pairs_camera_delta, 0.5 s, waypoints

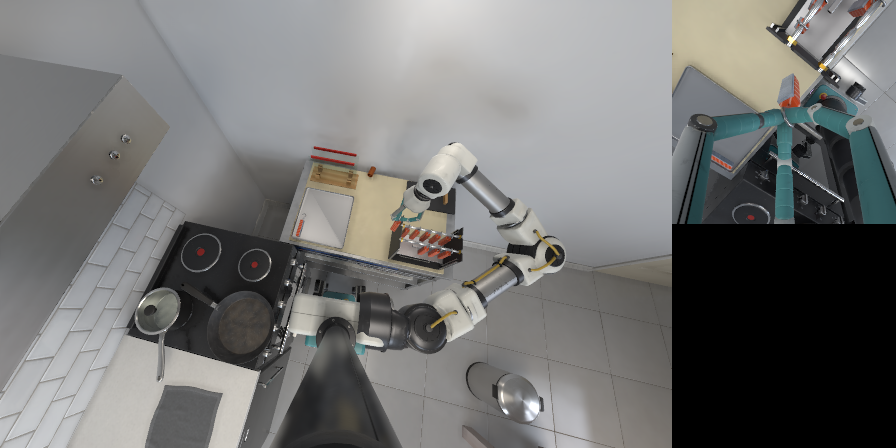R 234 -24 830, -7 32 94, -9 94 -33, 0, tips 0 -5 199, 5 2 199, -5 4 199. Camera 1133, 0 -36 -93

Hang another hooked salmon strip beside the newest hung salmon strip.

position x=+85 y=+19 z=+1 rotation rx=+0.4 ry=-5.1 rz=-13.8 thumb thumb_x=+0 thumb_y=+5 thumb_z=-3 index index_x=-7 index_y=-4 index_z=-3 middle middle_x=+7 middle_y=-4 middle_z=-3
